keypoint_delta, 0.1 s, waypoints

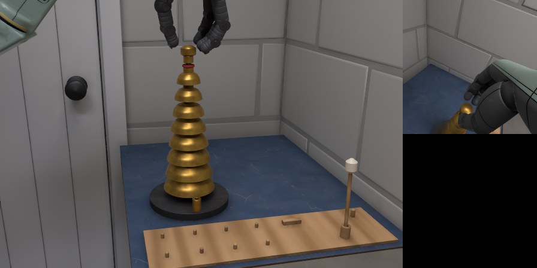R -25 80 764, -8 95 30, 96 0 27, 28, tips 20 32 149, 27 79 150, 5 80 150, -16 80 145. Base. Camera 400, 0 32 95, 100 0 0

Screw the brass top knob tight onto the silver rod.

R499512500505499501496499499t500500500i500500500m500500500r500500500 B500500500
